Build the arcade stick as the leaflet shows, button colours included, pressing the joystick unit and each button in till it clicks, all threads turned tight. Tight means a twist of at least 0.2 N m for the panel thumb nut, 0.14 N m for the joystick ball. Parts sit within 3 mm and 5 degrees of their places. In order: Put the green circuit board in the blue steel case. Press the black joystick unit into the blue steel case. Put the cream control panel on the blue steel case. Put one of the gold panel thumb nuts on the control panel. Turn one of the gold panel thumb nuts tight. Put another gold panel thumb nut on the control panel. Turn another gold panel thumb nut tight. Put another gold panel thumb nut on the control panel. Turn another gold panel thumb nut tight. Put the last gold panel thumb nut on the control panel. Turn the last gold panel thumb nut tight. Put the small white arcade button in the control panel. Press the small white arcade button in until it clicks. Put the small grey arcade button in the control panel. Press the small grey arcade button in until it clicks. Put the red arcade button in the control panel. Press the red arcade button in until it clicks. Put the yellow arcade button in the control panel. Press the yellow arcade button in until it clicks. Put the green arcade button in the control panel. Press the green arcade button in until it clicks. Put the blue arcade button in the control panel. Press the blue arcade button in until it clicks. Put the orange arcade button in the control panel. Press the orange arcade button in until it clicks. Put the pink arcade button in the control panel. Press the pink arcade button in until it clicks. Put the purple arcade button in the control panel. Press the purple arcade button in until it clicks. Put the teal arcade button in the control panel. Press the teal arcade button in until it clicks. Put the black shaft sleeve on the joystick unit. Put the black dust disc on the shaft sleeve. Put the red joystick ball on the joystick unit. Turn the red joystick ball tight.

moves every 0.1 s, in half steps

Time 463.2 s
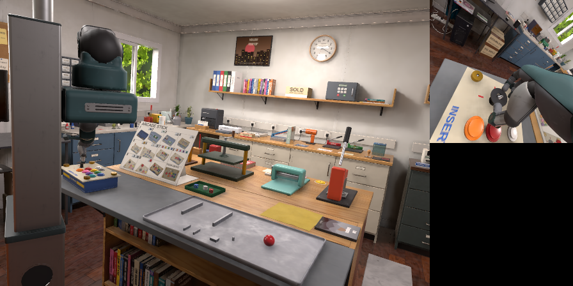C509 R351592579500600500454499589019t517522606i517569607m506543568e383458524

Rm500501499
Rt500502500i501495499m500501498
R501504498m500501497
R501494498t500503500m500500497
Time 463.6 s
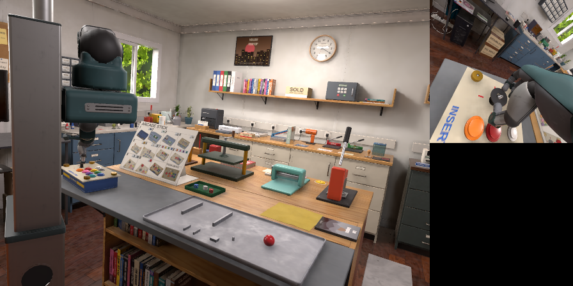C509 R351592578500600500454500589019t517523606i517569608m506544566e383458524

R500484500i501494498
R500476500t500501499i501496498m500500499
R502478499i500497499m500500501
R502486501t499500499m500500502
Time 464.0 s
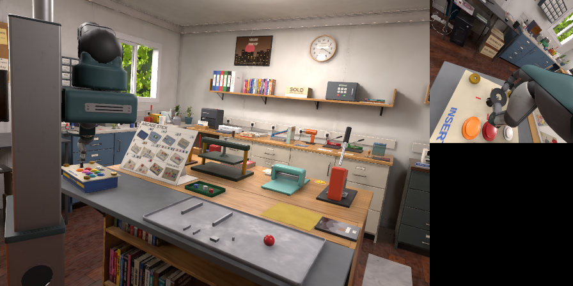C509 R351588578500600500454500589019t517522607i518569608m506544564e384454523

R500496500m500500503
hold
hold
R502504501
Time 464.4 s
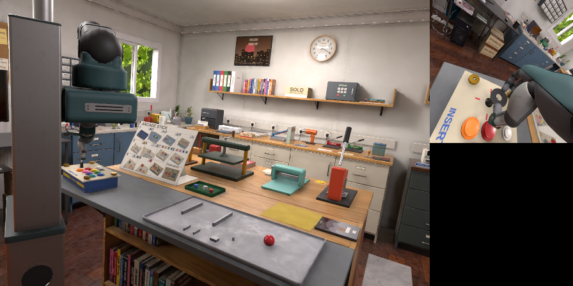C509 R351587578500600500454500589020t516522607i517569608m506544567e384454523

R504508501
R502512501
R500512500
R500512500
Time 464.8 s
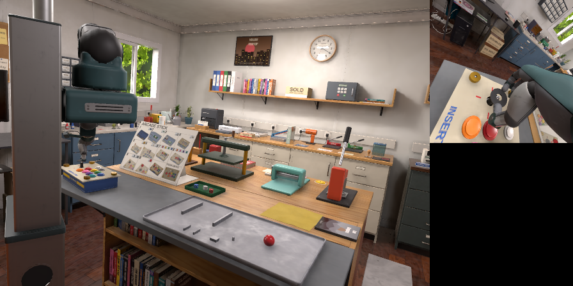C509 R351589579500600500454500589020t516522607i517569608m506544567e384456524

R500512500
R502514501
R500512500
R500506500
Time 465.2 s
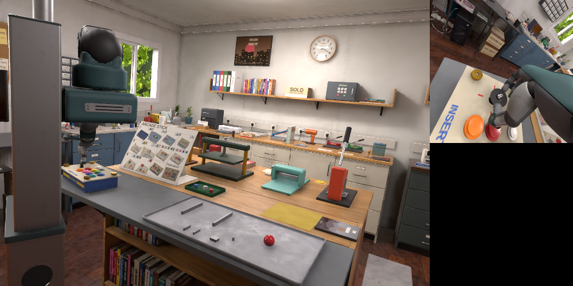C509 R351592579500600500454500589020t516522607i517569608m506544567e384459524

hold
hold
R501508498t501504499i501495498m500499501
R500516500t501508498i502492497m500499500
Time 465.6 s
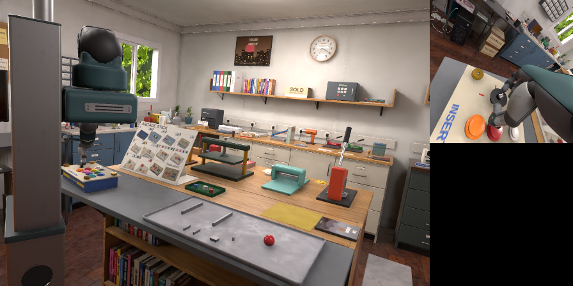C509 R351594579500600500454500589019t517522607i517569608m506544567e383459524

R500518500t501510497i502490496m500500498
R501518498
R500512500m500500497
R500508500t500507498i501492497
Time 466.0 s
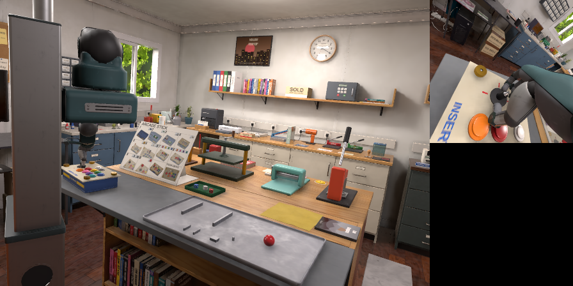C509 R351597579500600500454500589019t517522607i518569608m506544565e383463525

Rt500502499i500497499m500500501
Rt500499500i500501500
Rt500496500i500503500
Rt499494501i500505500
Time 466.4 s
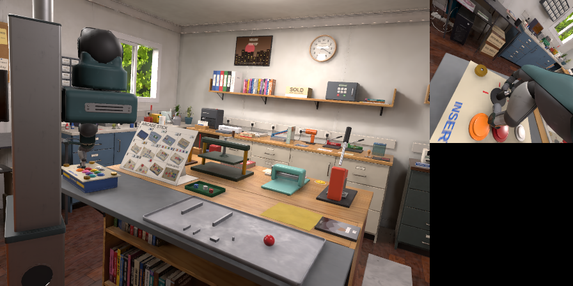C509 R351597579500600500454500589022t517520607i517571608m506544566e383463525

Rt499494500i499509499m500500504
Rm500500506
Rt499498500i499504500m500500506
Rt500499500m500500504
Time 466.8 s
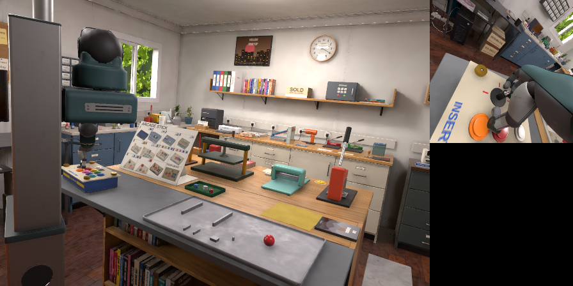C509 R351597579500600500454500589031t515515607i516578608m506544572e383463525

hold
Rm500500502
Rm500500502
Rm500500502
Rm500500502
hold
R502498501
R502496501m500500499
